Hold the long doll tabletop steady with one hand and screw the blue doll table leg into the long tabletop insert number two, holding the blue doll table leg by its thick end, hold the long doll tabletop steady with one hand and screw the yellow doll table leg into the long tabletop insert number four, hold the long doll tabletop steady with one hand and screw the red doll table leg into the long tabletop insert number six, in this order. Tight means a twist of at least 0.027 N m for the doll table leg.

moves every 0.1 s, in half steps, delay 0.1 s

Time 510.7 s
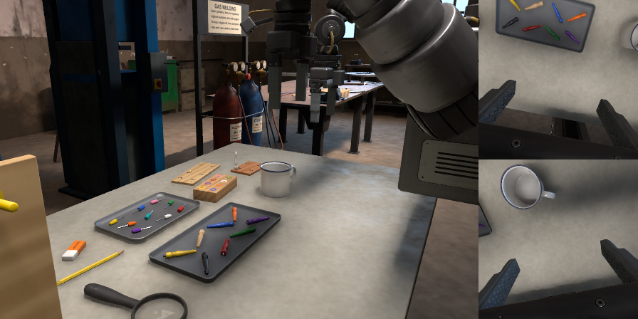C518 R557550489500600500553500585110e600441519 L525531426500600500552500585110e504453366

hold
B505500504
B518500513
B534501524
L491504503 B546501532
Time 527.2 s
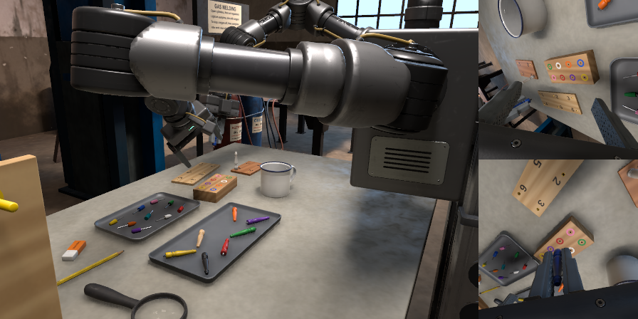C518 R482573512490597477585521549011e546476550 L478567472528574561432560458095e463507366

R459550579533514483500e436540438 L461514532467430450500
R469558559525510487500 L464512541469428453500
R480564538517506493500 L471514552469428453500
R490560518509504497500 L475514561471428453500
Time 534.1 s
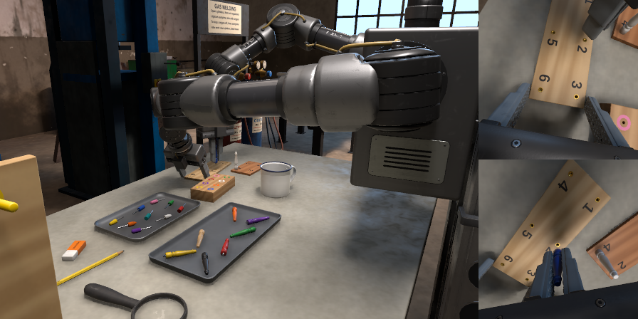C518 R482593535500600500587500549011e535490545 L467601517521585549592500460074e475530426

R485498493 L485500493
R489500495 L489500495
hold
R498500499 L499500497499500502510
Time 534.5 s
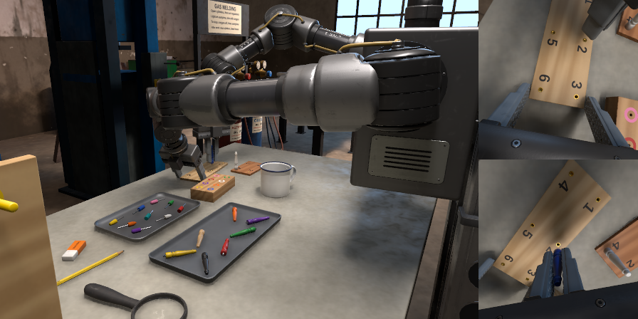C518 R480593534500600500587500550011e533490543 L465601516521585549592500461074e475530426

L500500500499500502506
hold
hold
hold
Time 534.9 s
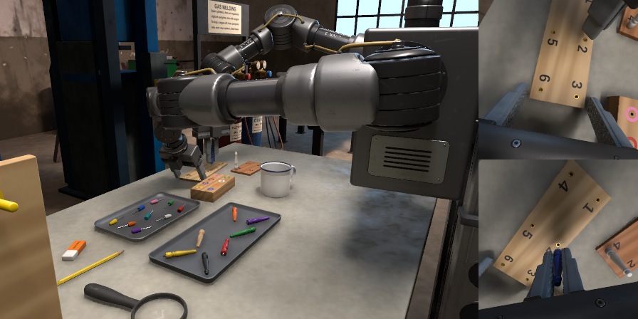C518 R480593534500600500587500549011e533490543 L465601516521585549592500461080e475530426

hold
L500502500
L500504500
L501504498500500500491
hold
L500500500
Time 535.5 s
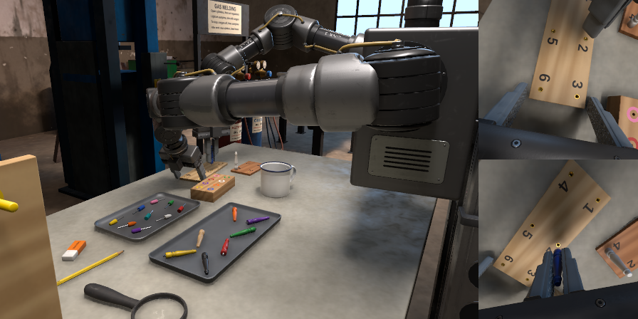C518 R480593534500600500587500549011e533490543 L465602515521585549592500460075e475530426

hold
hold
L500500500500500500495
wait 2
R500504500
R500510500
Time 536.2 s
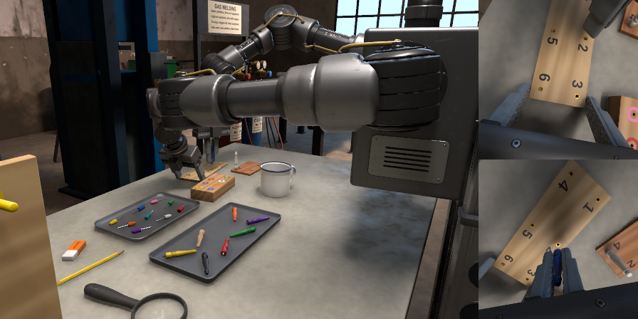C518 R480593534500600500587500549011e533490543 L465602516521585549592500460075e475530426

R500516500
R502520501
R502518501
R500514500
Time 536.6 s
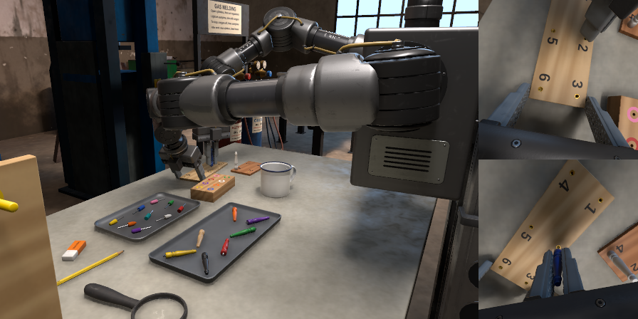C518 R479596534500600500587500549011e533492543 L465602516521585549592500460075e475530426

R500510500
R500508500
R500506500
hold
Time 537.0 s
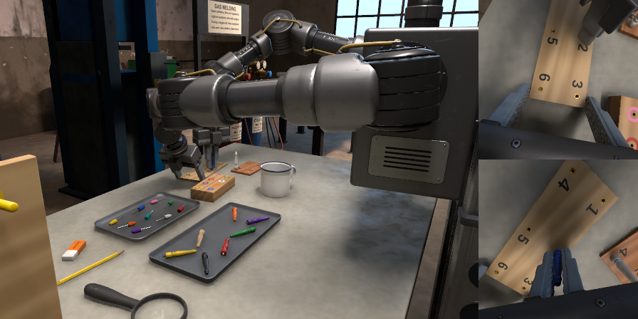C518 R480599534500600500587500549011e532494543 L465602516521585549592500460075e475530426

hold
R500502500500546500500e504518514
R500502500500592500500e507536525 Le498492499
R500502500500614500500
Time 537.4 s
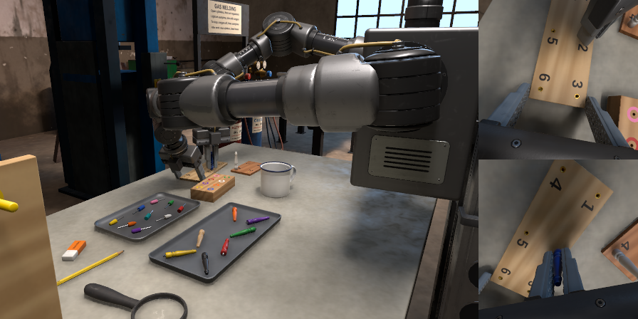C518 R479599534500600500595500531011e532495544 L465602516521585549592500461075e475530426

R499502502500616500500
R500502500500618500500
R500502500500616500500
R500502500500616500500
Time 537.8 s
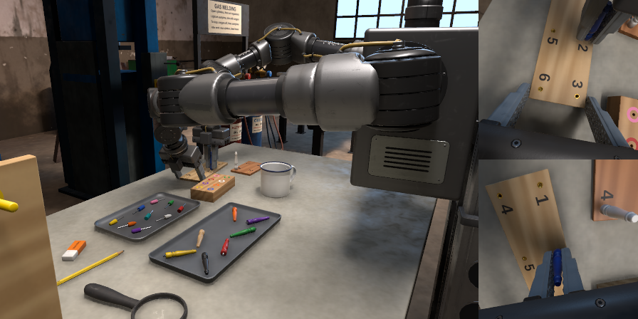C518 R479599534500600500582500443011e533503549 L465602516521585549592500460075e475529426

R499502502500616500500
R499502502500616500500e502520507
R499502502500616500500
R502502501500616500500e499514502
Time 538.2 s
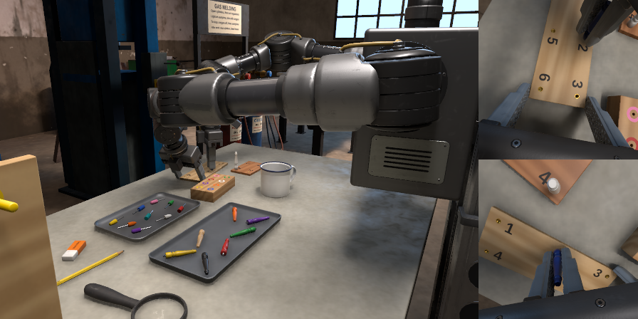C518 R479599534500600500524500403011e534507550 L465602516521585549592500460075e475529426

R502502501500616500500e501506503
R502502501500618500500e501504503
R502502501498618499500e500500500
R502502501498616499500e500500500
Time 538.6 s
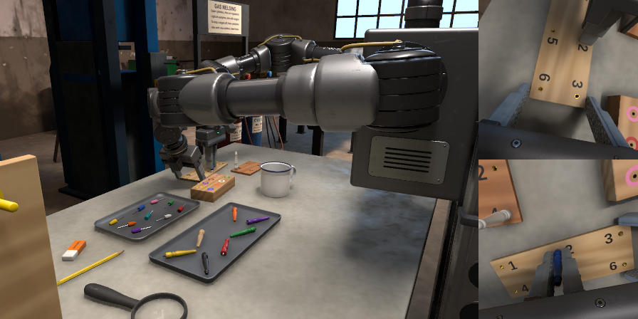C518 R479599534500600500445500417011e534509551 L465602515521585549592500460075e475529426

R502502501500616500500e500500500
R500502500500616500500e500500500
R500502500500616500500e500500500
R501502498500616500500e500502500
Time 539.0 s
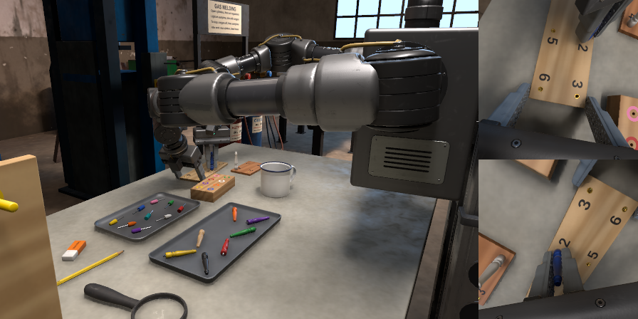C518 R479599535500600500401500483011e534508551 L465602515521585549592500460075e475529426

R501502498500618500500e501506503
R501502498498616499500e500500500
R501502498498616499500e500500500
R501500498500616500500e500500500
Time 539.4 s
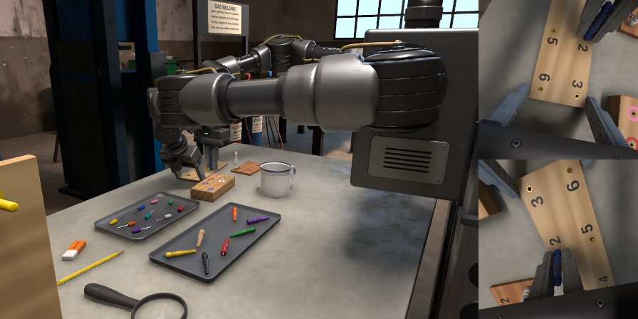C518 R480599535500600500428500569011e534509551 L465602515521585549592500460075e475529426

R501500498500616500500e500500500
R499502497500616500500e500500500
R499500497500616500500e499496497
R499500497500616500500
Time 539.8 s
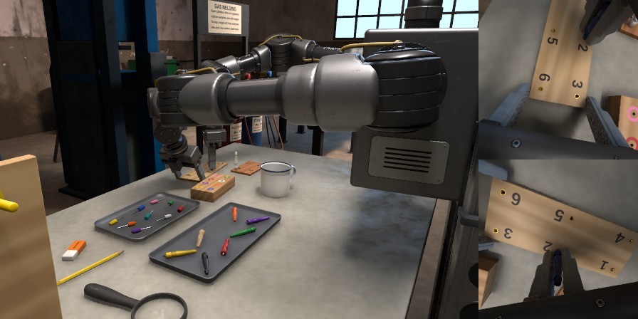C518 R480599534500600500492500600011e534509551 L465602515521585549592500460075e475529426

R498500499500606500500
R500500500500570500500
hold
R500500500500504500500
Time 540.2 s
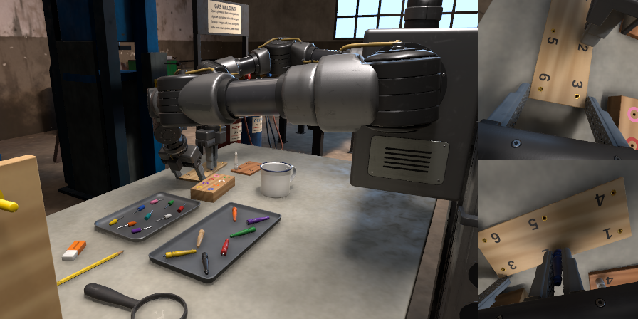C518 R480599534500600500551500586011e534511552 L465602516521585549592500461075e475529426

hold
hold
R500500500500500500507
hold
hold
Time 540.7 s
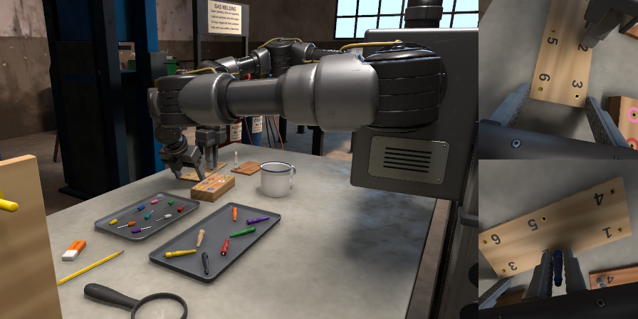C518 R480599534500600500551500586018e534511552 L465602516521585549592500461075e475529426

hold
R501500498500476500500e502488501
R501502498500432500500
R500500500500398500500
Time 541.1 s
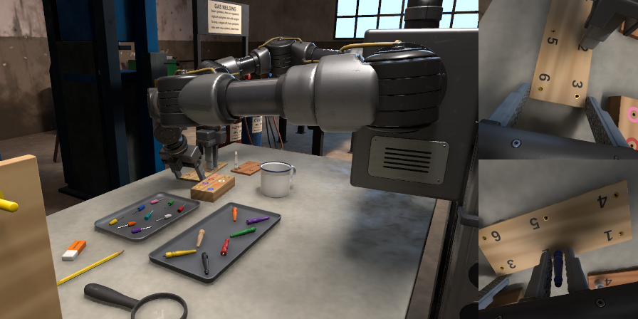C518 R480599534500600500532500595018e534510551 L465602516521585549592500460075e475529426

R500500500500386500500e498474493
R500500500500382500500
R500500500500384500500
R500500500500384500500e497474489
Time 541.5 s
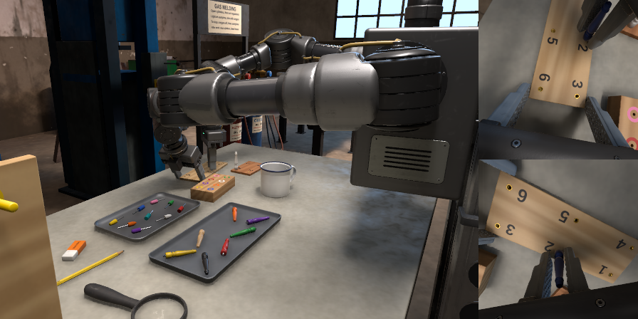C518 R480599534500600500462500593018e534506550 L465602516521585549592500460075e475529426

R500500500500384500500
R500500500500386500500e498488493
R500500500498384499500e500500500
R499502502500384500500e501504503
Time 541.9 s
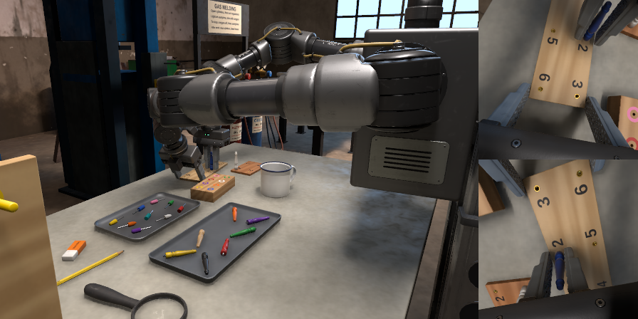C518 R479599534500600500407500536018e533502548 L465602516521585549592500461075e475529426

R500502500500384500500e500500500
R501502498500384500500e500500500
R500500500500382500500
R500500500500386500500e500500500
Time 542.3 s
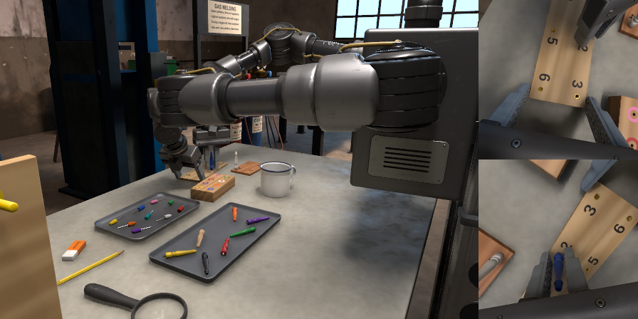C518 R480600534501600500416500446018e533501548 L465602516521585549592500460075e475529426

R500498500499386502500e504506508
R500500500500384500500
R502502501500382500500e500500500
R498500499500384500500e503506505
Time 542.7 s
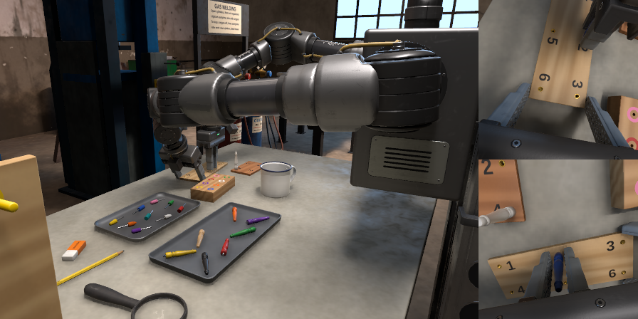C518 R480600534500600500472500404018e533502548 L465602516521585549592500460075e475529426

R500502500500386500500
R500502500500386500500e500500500
R500500500500384500500e501504503
R500500500498382499500
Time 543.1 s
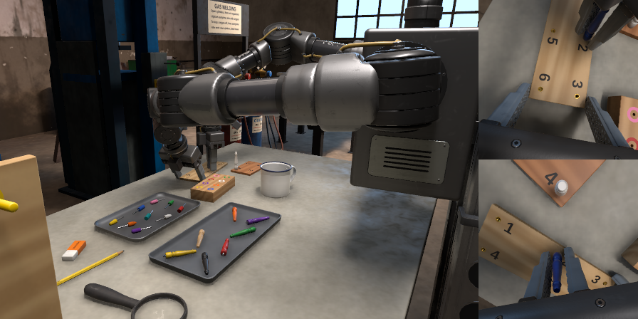C518 R479600534500600500550500414018e533502548 L465602516521585549592500461075e475529426

R502502501500382500500e500500500
R500500500500384500500e500500500
R500500500500384500500e500500500
R500500500500384500500
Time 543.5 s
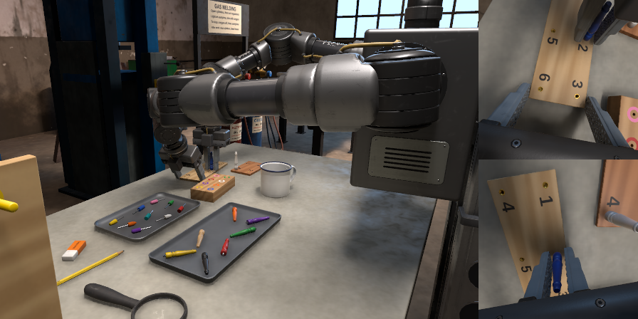C518 R480600534500600500598500479018e533502548 L465602516521585549592500460075e475529426

R500500500500384500500
R500500500500410500500
R500500500500452500500
hold
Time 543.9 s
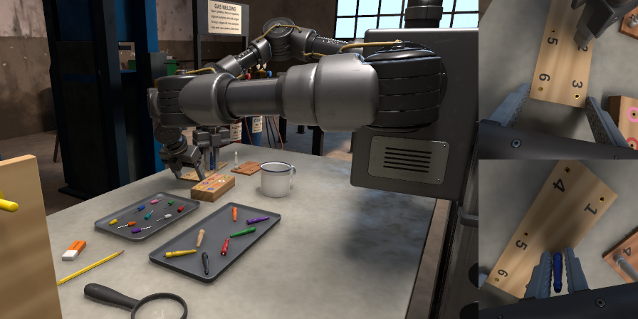C518 R479601534500600500588500547018e533499546 L465602516521585549592500461075e475529426

hold
R500500500500502500491
hold
hold
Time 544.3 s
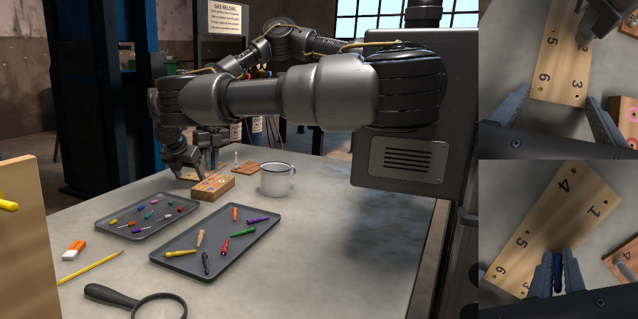C518 R479601534500600500587500549012e532499546 L465602516521585549592500461075e475529426

hold
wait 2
R500500500500546500500
R500500500500592500500
R500500500500612500500
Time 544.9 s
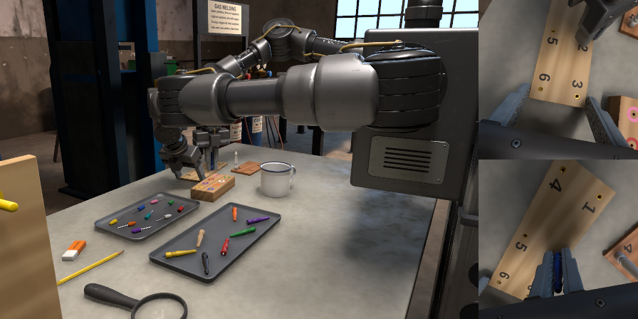C518 R479601534500600500598500520011e533501547 L465602516521585549592500460075e475529426

R500500500500614500500
R500500500500616500500
R500500500500616500500
R500500500500616500500
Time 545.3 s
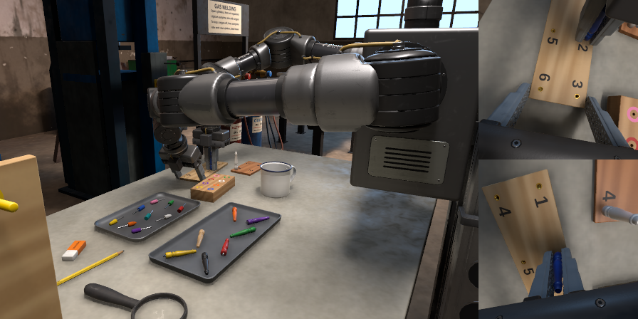C518 R479601534500600500587500451011e533505549 L465602516521585549592500460075e475529426

R500500500500614500500
R502500501500614500500
R500500500500616500500e503508505
R500500500500616500500e499496497
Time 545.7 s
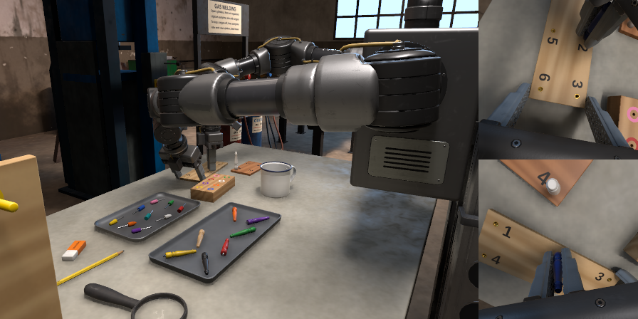C518 R479601534500600500524500403011e534510551 L465602516521585549592500460075e475529426

R501500498500618500500e499496497
R501500498500616500500e500500500
R500500500500616500500e500500500
R500500500500614500500e500500500
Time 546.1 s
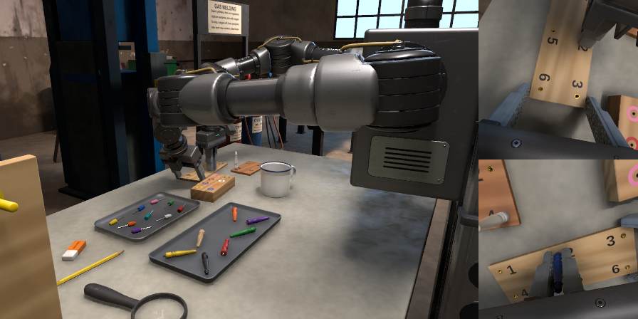C518 R479601534500600500444500417011e534510551 L465602515521585549592500460075e475529426

R500500500500614500500e500500500
R500500500500616500500e500500500
R501500498500616500500e500500500
R501500498500618500500e500502500
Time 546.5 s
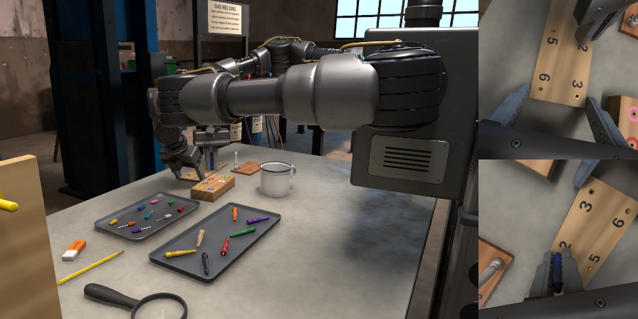C518 R479601534500600500401500484011e534510551 L465602516521585549592500460075e475529426

R501500498500616500500e499498497
R500500500500616500500e500500500
R500500500500616500500e500500500
R500500500498614499500e500500500
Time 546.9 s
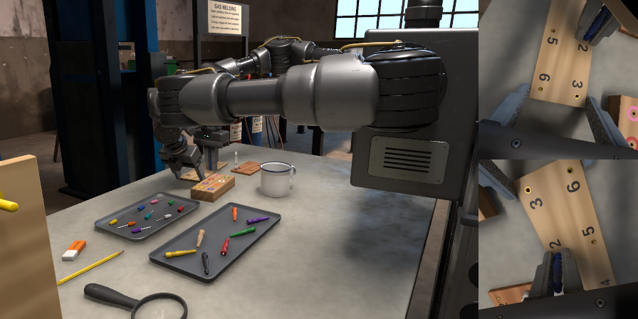C518 R479601534500600500428500569011e534510551 L465602515521585549592500460075e475529426

R500500500500616500500e500500500
R500500500500616500500e500498500
R500500500500616500500
R500500500500616500500e500502500
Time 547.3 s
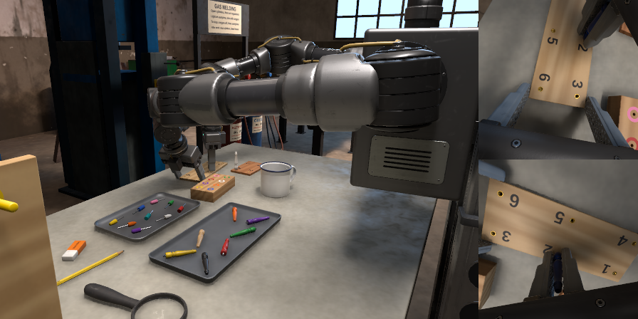C518 R479601534500600500491500600011e534510551 L465602516521585549592500461075e475529426

R500500500500608500507
R500500500500568500500
R500500500498528499500
R500498500500506500500
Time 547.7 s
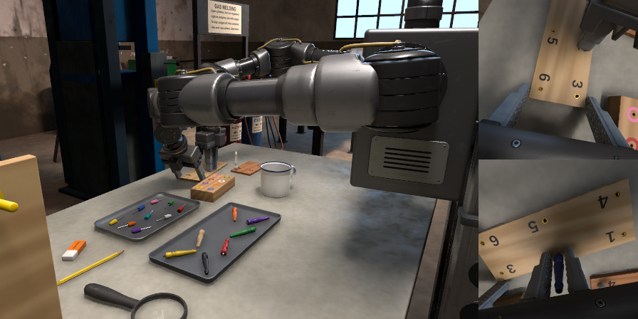C518 R479601534500600500550500586018e534512551 L465602516521585549592500460075e475529426

R501498498500492500500
R501500498500454500500e497486495
R500500500500412500500
R500500500500388500500
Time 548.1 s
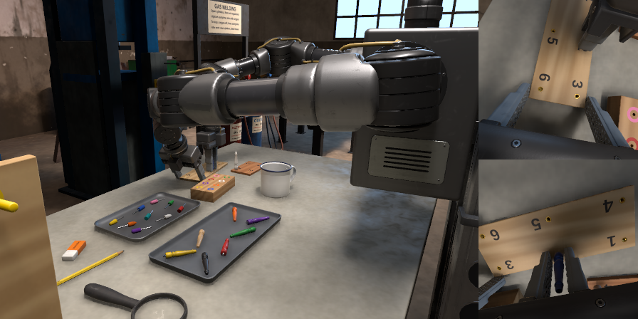C518 R479601534500600500532500595018e534511551 L465602516521585549592500460075e475529426

R502500501500386500500e500472494
R502500501500386500500
R500498500500384500500
R498498499500384500500
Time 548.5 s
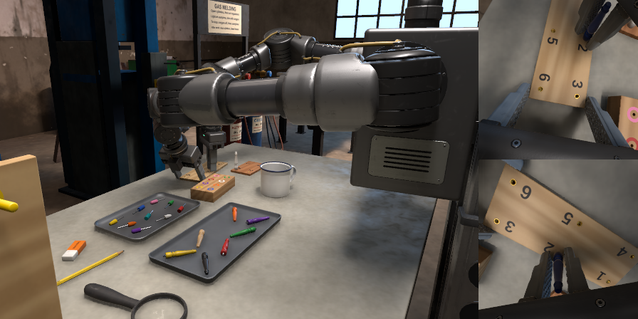C518 R479601534500600500454500589018e533505549 L465602516521585549592500461075e475529426

R500498500500382500500
R500500500500384500500e502496501
R501500498500386500500e503506505
R500500500500384500500
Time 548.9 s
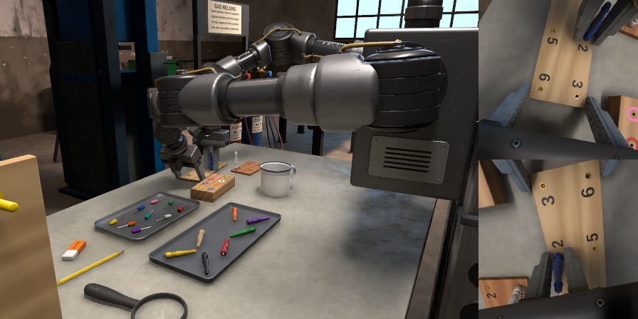C518 R479601534500600500403500526018e533502548 L465602515521585549592500461075e475529426

R500500500500384500500e500500500
R500500500500384500500e501504503
R500500500500384500500
R500498500500384500500e500498500
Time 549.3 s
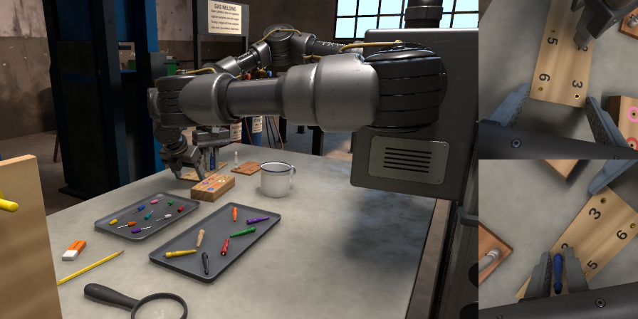C518 R479601534500600500422500438018e533502548 L465602516521585549592500461075e475529426

R501500498500384500500
R502500501498384499500e501502503
R500500500500384500500e501504503
R500500500500384500500
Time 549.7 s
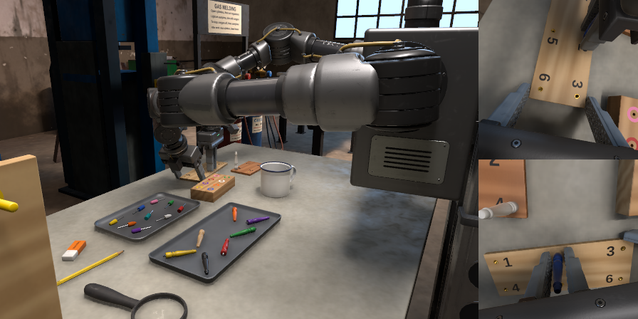C518 R480601534501600500481500402018e533502547 L465602516521585549592500461075e475529426

R500500500500384500500e500500500
R500498500500386500500e503506505
R502500501500386500500
R500500500498384499500e500500500
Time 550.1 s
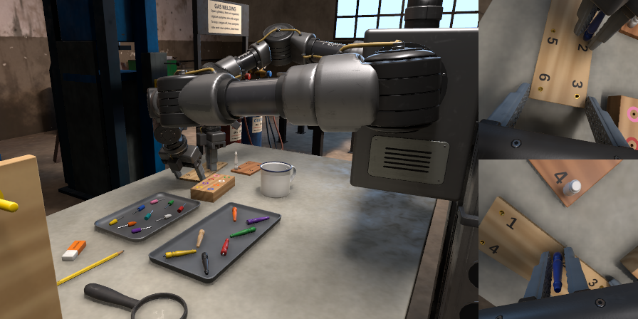C518 R479601534500600500559500420018e533503548 L465602516521585549592500461075e475529426

R500498500498384499500e503504505
R500500500500384500500
R500500500500384500500
R500500500500384500500
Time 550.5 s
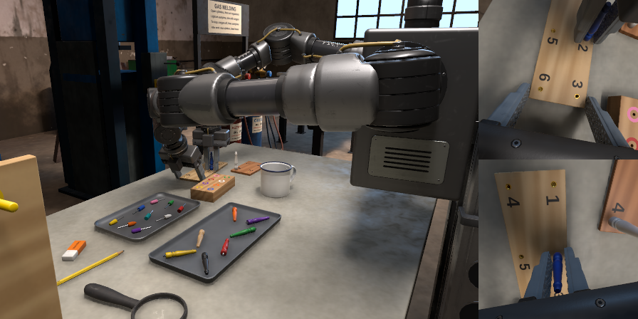C518 R479601534500600500599500489018e533502548 L465602516521585549592500460075e475529426

R500498500500392500500
R500500500500430500500
R500498500500470500500
hold
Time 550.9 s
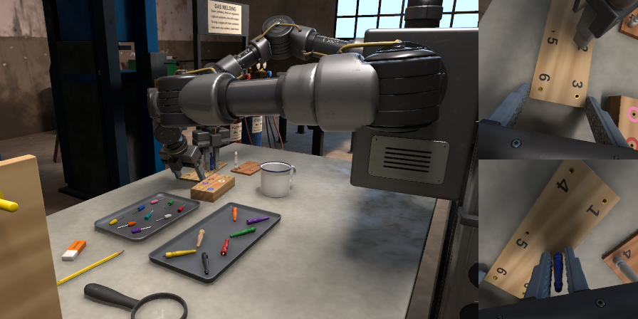C518 R479600534500600500587500549018e532498545 L465602516521585549592500461075e475529426

R500500500500500500491
hold
hold
hold
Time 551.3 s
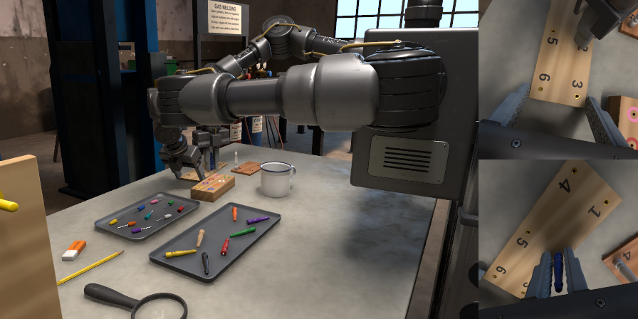C518 R479601534500600500587500549012e532498545 L465602516521585549592500461075e475529426

hold
hold
R500500500500546500500
R500500500500592500500
R500500500500614500500
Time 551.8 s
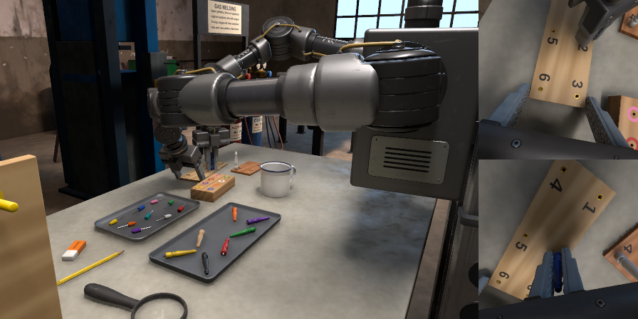C518 R479601534500600500595500531011e532498545 L465602516521585549592500461075e475529426

R500500500500616500500
R500500500500616500500
R500500500500616500500
R500500500500618500500
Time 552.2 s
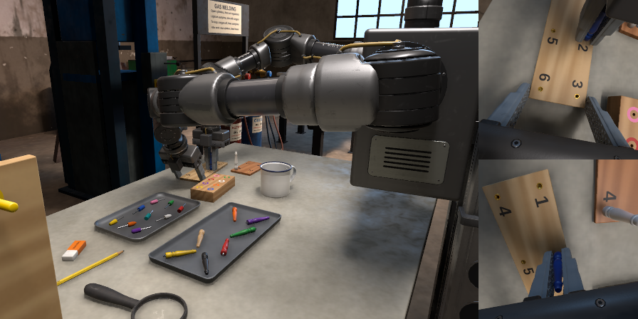C518 R479601534500600500587500451011e533504548 L465602516521585549592500460075e475529426

R502500501500616500500
R500500500500616500500
R500500500500616500500e503512505
R500500500500616500500
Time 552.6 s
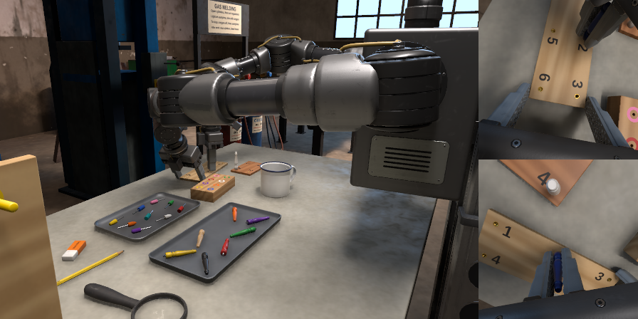C518 R479601534500600500523500403011e534509551 L465602516521585549592500460075e475529426

R501500498501616498500e500498500
R500500500500616500500e500498500
R500500500500616500500e499494497
R503500499500618500500
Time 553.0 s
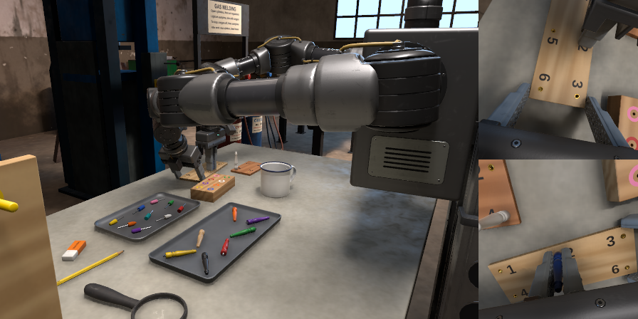C518 R479601534500600500436500423011e534510551 L465602516521585549592500460075e475529426

R503500499501616498500e501502503
R500500500500616500500e500498500
R500500500500614500500e500498500 L500500500
R500500500500616500500e499496497
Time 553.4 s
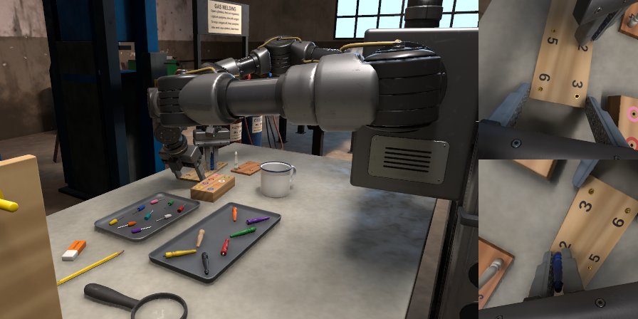C518 R479601534500600500401500484011e534510551 L465602516521585549592500460075e475529426

R500500500500616500500
R500500500500616500500e500500500
R500500500498616499500e499496497
R500500500500616500500e499496497
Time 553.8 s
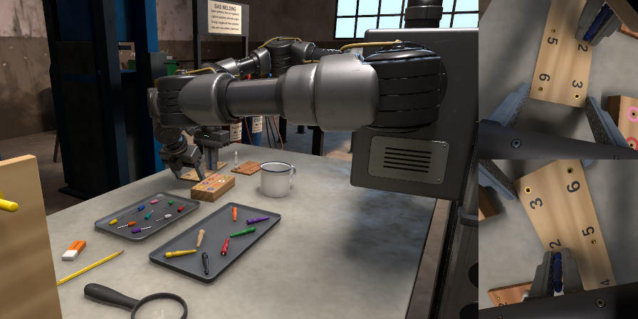C518 R479601534500600500428500569011e534510551 L465602516521585549592500461075e475529426

R501500498500616500500e499496497
R500500500500616500500
R500500500500614500500e501504503
R500500500500614500500
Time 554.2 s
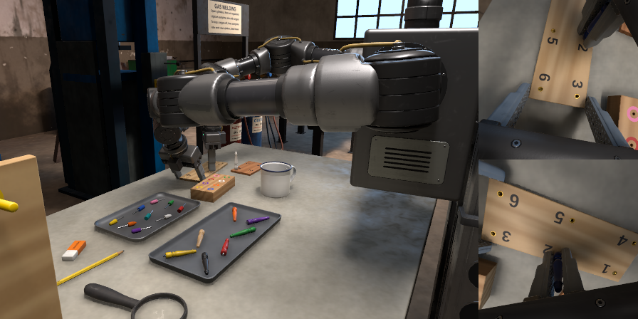C518 R479601534500600500492500600011e534510551 L465602515521585549592500461075e475529426

R500500500500608500507e503510505
R500500500500572500500
R500500500500528500500
hold
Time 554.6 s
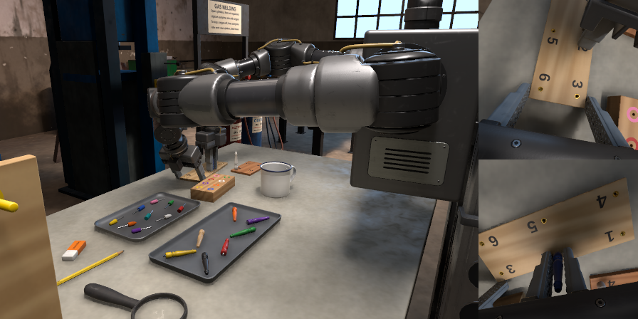C518 R479601534500600500551500586018e534512551 L465602516521585549592500461075e475530426

R500500500500492500500
R500500500500454500500
R500498500500416500500
R500498500500394500500
